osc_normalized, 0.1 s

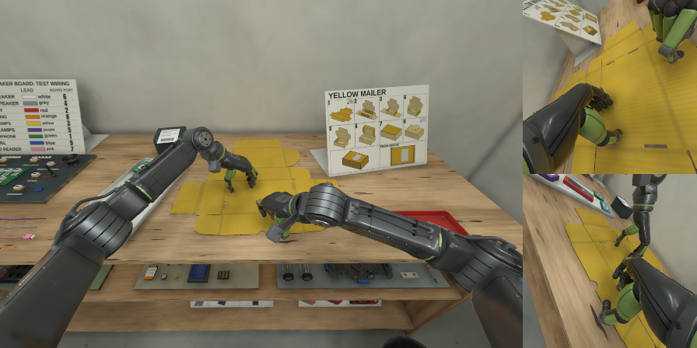R 452 -26 22, 10 8 -99, 79 60 13, 29, tips 16 17 107, 16 78 107, 6 44 74, -10 40 66, -21 39 59. L 615 68 17, 1 0 -100, -39 92 -1, 53, tips 15 -13 124, 21 -81 125, 4 -81 125, -12 -81 122, -27 -83 109. Base. Head 0 39. Camera 103 0 482, 78 0 -63, 0 -100 0

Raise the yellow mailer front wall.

[-0.007, -0.002, -0.032, -0.014, 0.020, -0.001, 0.39, 0.000, 0.000, 0.000, 0.000, 0.000, 0.000, 0.000, 0.000, 0.000, 0.000, 0.000, 0.000, 0.000, 0.000, 0.000, 0.000, 0.000, 0.000, 0.000, 0.000, 0.000, -0.10, 0.000, -0.001, 0.006, 0.000, 0.000, 0.000, 0.000, 0.000, 0.000, 0.000, 0.000, 0.000, 0.000, 0.000, 0.000, 0.000, 0.000, 0.000, 0.000, 0.000]
